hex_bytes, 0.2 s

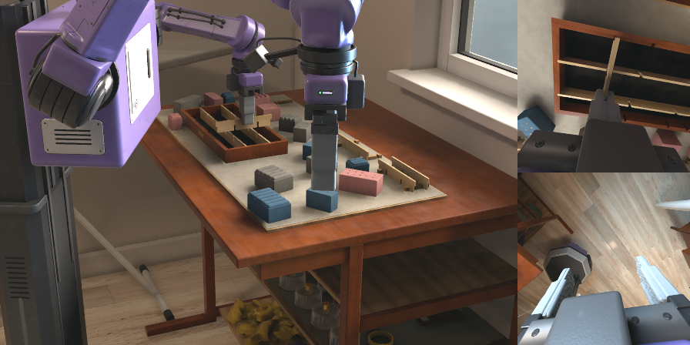R 79 360 919, 0 100 0, -8 0 -100, 94. L -33 598 1836, 0 100 0, -39 0 92, 3. Base. Camera 679, 0 37 93, 100 1 0

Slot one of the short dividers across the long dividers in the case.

80080080080080080000080580184D80A7A6803FFF800800800
